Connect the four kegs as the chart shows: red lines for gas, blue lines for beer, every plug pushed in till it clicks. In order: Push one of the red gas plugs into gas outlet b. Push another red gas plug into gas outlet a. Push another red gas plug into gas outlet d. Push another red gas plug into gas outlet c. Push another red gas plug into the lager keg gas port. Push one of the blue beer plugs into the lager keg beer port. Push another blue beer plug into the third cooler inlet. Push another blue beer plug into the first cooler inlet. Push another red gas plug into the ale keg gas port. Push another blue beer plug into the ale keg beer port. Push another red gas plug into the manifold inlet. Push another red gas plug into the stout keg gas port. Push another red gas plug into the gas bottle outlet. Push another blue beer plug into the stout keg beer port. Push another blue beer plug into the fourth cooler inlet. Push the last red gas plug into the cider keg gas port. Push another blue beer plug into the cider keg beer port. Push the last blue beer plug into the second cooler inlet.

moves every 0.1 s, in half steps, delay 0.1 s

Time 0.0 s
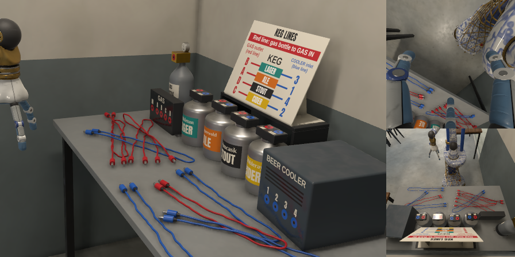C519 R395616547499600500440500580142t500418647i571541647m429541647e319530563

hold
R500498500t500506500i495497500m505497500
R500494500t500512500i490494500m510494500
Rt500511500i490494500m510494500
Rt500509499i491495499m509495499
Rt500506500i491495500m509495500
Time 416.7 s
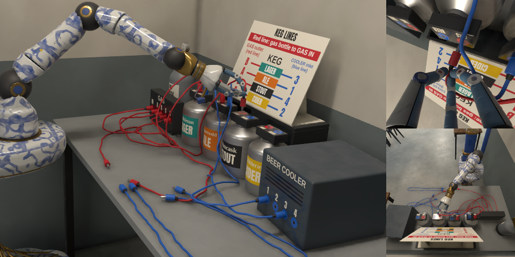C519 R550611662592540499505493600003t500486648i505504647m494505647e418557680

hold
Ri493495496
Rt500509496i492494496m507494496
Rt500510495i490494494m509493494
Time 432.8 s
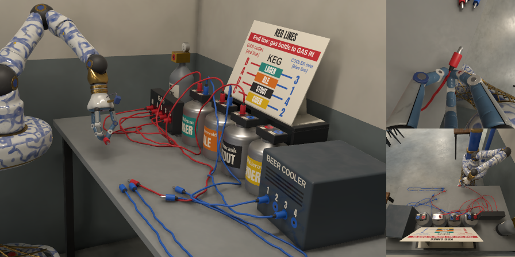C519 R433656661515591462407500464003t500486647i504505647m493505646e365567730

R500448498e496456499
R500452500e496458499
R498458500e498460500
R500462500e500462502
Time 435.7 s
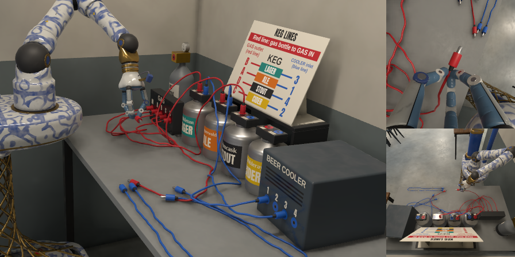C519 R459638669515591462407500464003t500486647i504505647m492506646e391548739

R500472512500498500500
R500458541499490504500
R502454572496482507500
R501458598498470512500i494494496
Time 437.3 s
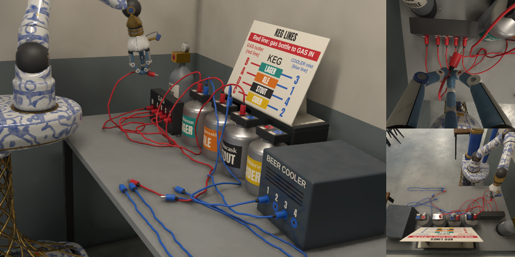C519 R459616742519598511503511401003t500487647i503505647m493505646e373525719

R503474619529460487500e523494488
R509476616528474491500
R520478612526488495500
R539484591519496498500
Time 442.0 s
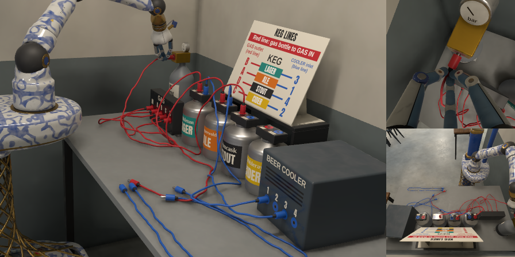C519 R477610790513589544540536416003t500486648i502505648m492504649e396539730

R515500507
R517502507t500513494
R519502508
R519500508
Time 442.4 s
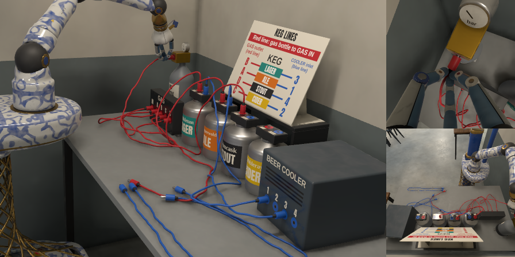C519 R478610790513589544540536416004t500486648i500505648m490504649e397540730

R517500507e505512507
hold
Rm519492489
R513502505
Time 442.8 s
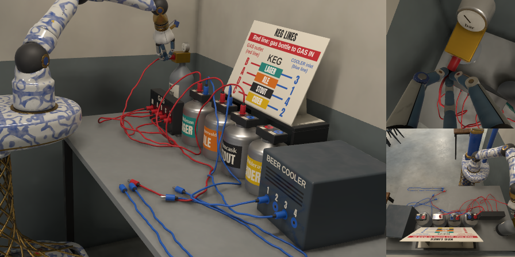C519 R479610791513589544540536416005t500487648i499505647m488503649e398541731

hold
R511502504
R506502501
R502502500
R496502497
R495502497
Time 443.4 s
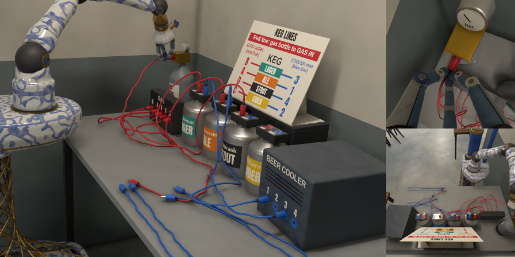C519 R479610791513589544540536416004t500487648i499505647m488503649e397541731

R495500497
hold
hold
hold
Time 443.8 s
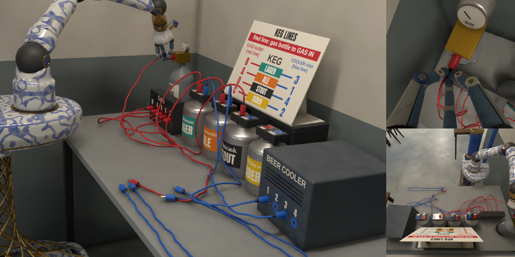C519 R479610790514589544540536415004t500486648i499505647m489503649e396540730

Rt500511495i491491493m518494491
Rt500505497i501497497m509499494
Rt500497498i513503499m499504497
Rt500495499i516506500m495506498
Rt500494499i515505501m493505498
Rt500496500m493504499
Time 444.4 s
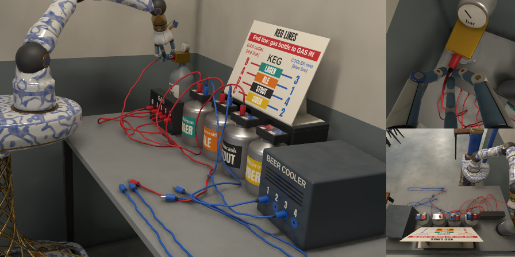C519 R478610790514589544540536415011t500484647i508507646m489507647e396540730

Rt500499500i506501501
Ri502500500m499500500
R499494496m501499501
R498480489i499500500
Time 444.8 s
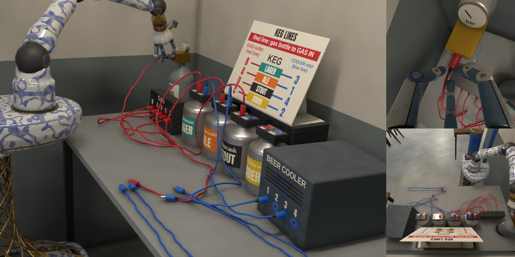C519 R478610790514589544540536415024t500481647i517510647m482511646e396540730

R496462481
R491444474
R489444471
R492458478
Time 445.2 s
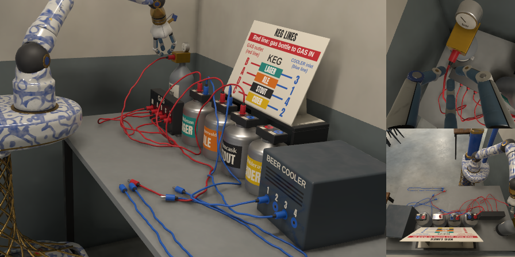C519 R477603787514589544540536415023t500481647i517510647m483510647e394535727

R498476489
R499490496
hold
hold
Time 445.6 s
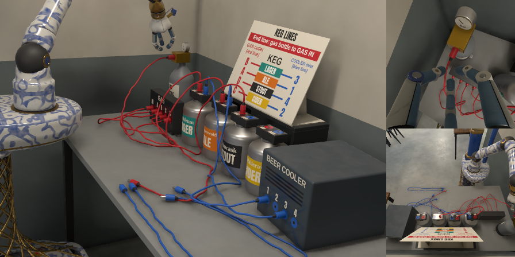C519 R476597784514589544540536415022t500481647i516510647m484510647e393532724

hold
B500499500
B499495500
B498489500
B496483500
B495478500
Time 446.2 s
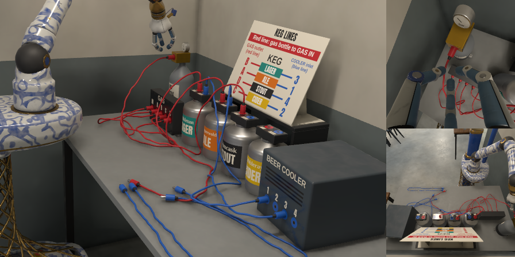C519 R477597782514589544540536415022t500481647i516510647m484510647e393532722

B494473500
B492467499
B491462499
B490457500
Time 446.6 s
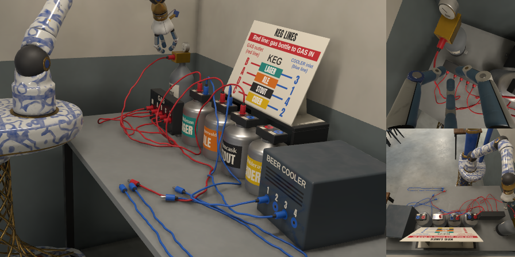C519 R480597771514589544539536415022t500481647i516510647m484510647e396532711

B489454500
B488450500
B488447499
B487444499
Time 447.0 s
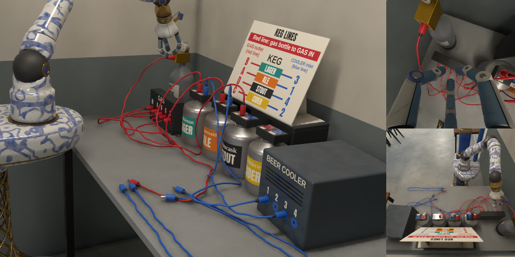C519 R485597751514589544539536415022t500481647i516510647m484510647e401532692

B486442499
B486440500
B486440500
B486439499
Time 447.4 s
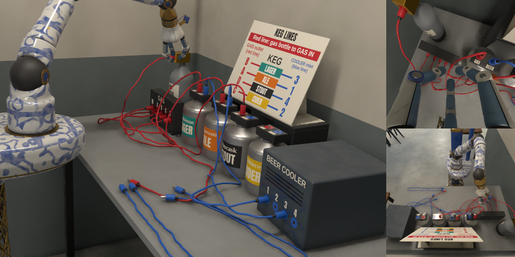C519 R491597727514589544539536415022t500481647i516510647m483510647e408532668

B486439499
B486440500
B486443500
B487444500
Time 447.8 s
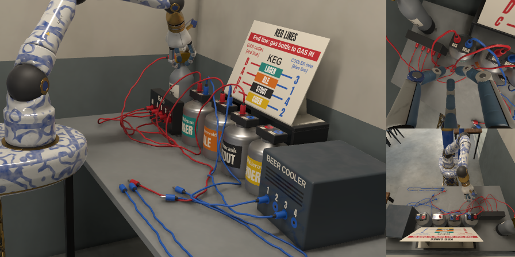C519 R498597701514589544539536415022t500481647i516510647m484510647e414532642

B488446499
B488450499
B489453499
B490457500
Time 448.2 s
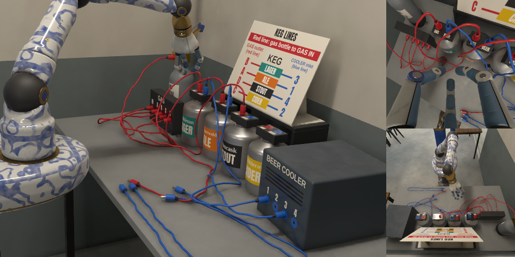C519 R504597678514589544539536415022t500481647i516510647m484510647e420532620

B491461500
B492466500
B493472500
B495477500
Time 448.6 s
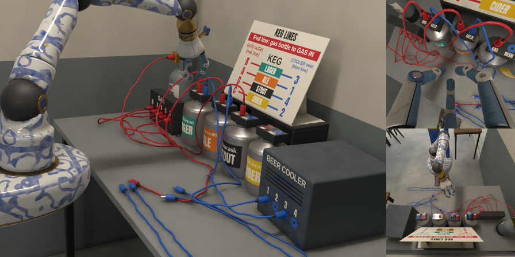C519 R508597662514589544539536415022t500481647i516510647m484510647e425532603

B496483499
B497488500
hold
hold
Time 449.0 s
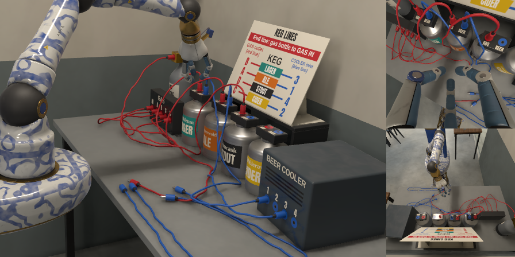C519 R511597654514589544539536415022t500481647i516510647m484510647e427532595

hold
hold
hold
hold
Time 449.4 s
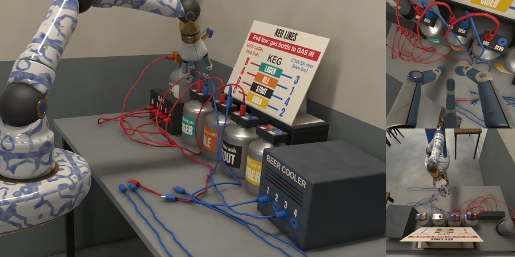C519 R510597654514589544539536415022t500481647i516510647m483510647e427532595

R500510490498494498500
R499522475496484497500
R499542455493466493500
R500560439490448488500
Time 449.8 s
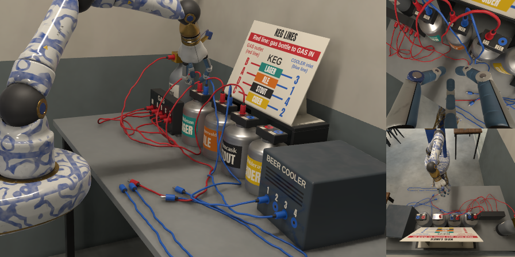C519 R510599652513589544544534417022t500481647i516510647m484510647e427532594

R501572427489430485500
R499572424487418483500
R499570426489410482500e545512489
R498568428493408484500
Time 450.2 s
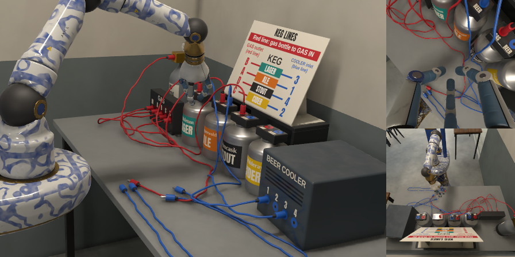C519 R510611639504591541575525439022t500481647i516510647m483510647e434531590

R500566431497408485500
R501566433499410485500
R500568431502410488500
R500570429506408491500e558532487
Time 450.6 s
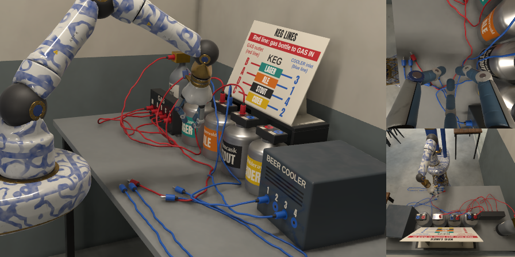C519 R509628623487593535599511506022t500481647i516510647m483510647e444535587

R501576425510412492500e560536488
R499582426512420492500
R499580443509440496500
R499572463507462497500
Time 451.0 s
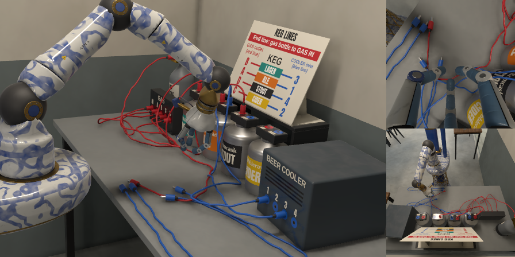C519 R508644607473592528577503564022t500481647i516510647m483510647e457542584

R499554484502482498500
R499536494
R500516500
hold
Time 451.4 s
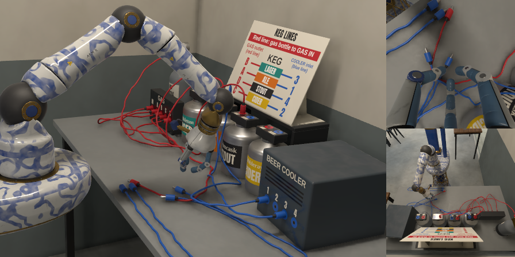C519 R508656602469591526564500577022t500481647i516510647m483510647e463548583

hold
hold
R502512500
R506528499
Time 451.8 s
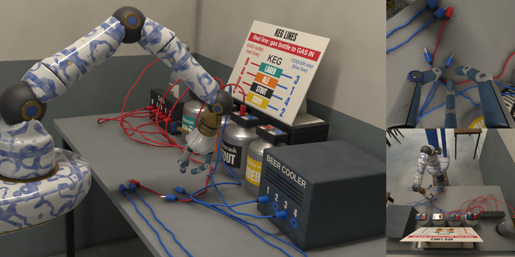C519 R508657602469592526564500577022t500481647i516510647m483510647e463548583

R508548500500498500500
R508560500e523544509
R506562501e521544508
R504554501502500498500e517536506
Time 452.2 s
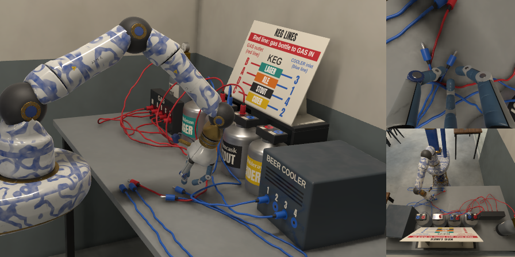C519 R510667602468591525564501577022t500481647i516510647m483510647e467555584

R500540500
R500530500
R500524500
R500518500
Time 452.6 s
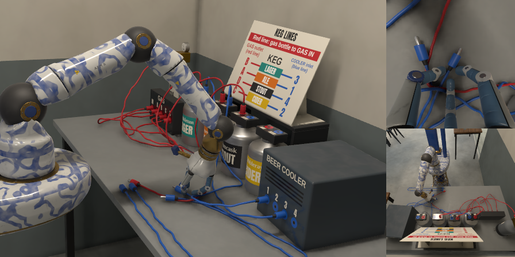C519 R510675602469591526563500577022t500481647i516510647m484509647e470561585

R500514500
R498512500m497501501
Rm495502502
R496510501m493502503
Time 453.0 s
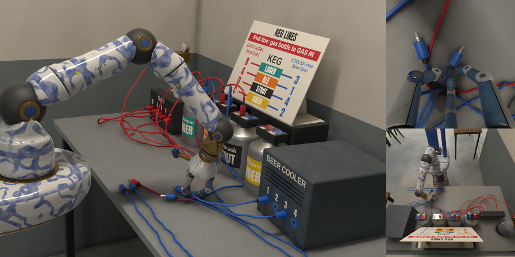C519 R510677602470592526563499577019t500481647i516510647m488508644e471562585

Rm492502504
Rm491502504
Rt500503500i498498500m495501503
Rt500505500i496497500m498499503
Rt500505500i495497500m499499503
Rt500505500i495497500m500499502
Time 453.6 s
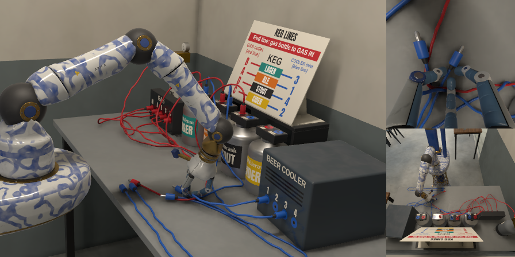C519 R511677602470592526563499577014t500484647i514508647m490508645e471562585

Rt500505500i495497500m500498502
Rt500505500i495497500m500498502
Rt500505500i495497500m501497502
R496510501500500502500t500506499i494496499m502497501
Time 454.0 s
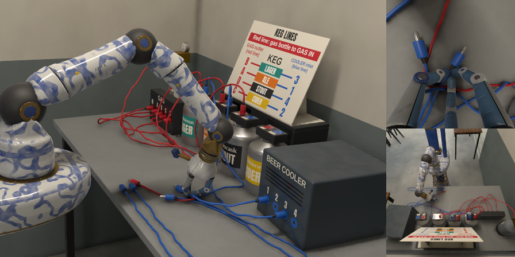C519 R510677602470592526563499577007t500488647i510506648m492507646e471562585

Rt500507499i493495499m502496501
Rt500502499i492495498m503496500
Ri492494498m499498500
Rt500508497i492494495m504495497
